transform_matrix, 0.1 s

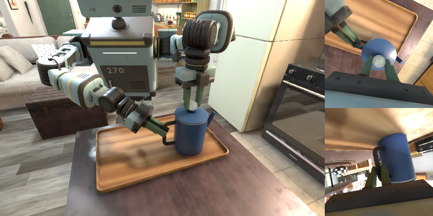R 599 226 998, 32 85 -41, -94 35 0, 13. L 568 318 1087, 1 0 -100, -44 90 -1, 34. Base. Camera 1040 225 1358, -85 -1 -52, -1 100 0
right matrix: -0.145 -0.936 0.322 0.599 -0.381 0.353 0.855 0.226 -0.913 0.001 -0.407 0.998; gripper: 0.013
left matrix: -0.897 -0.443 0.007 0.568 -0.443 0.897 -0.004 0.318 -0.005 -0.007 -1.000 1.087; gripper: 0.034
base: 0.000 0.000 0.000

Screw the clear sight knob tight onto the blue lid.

right matrix: -0.140 -0.936 0.324 0.600 -0.384 0.353 0.853 0.226 -0.913 -0.005 -0.409 0.997; gripper: 0.000
left matrix: -1.000 0.007 0.017 0.569 0.007 1.000 -0.009 0.319 -0.017 -0.009 -1.000 1.085; gripper: 0.030
